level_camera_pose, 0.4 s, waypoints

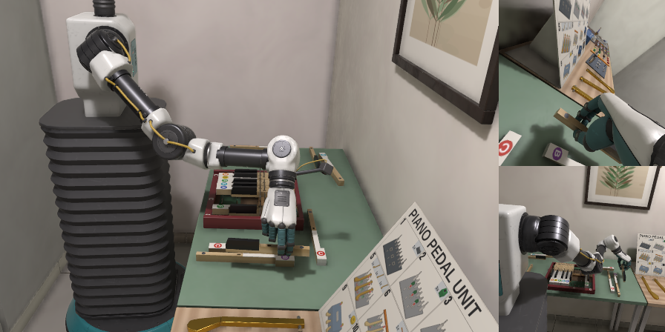R 92 587 826, -1 100 -5, -9 -5 -99, 8, tips 15 34 124, 24 57 125, 6 56 125, -10 41 57, -21 41 52. Base. Camera 665, 1 42 91, 100 -2 0
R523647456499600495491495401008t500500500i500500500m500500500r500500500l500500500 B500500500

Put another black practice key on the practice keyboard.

R523646456499600495491495401000t501514495i499494498m500492496r500500499
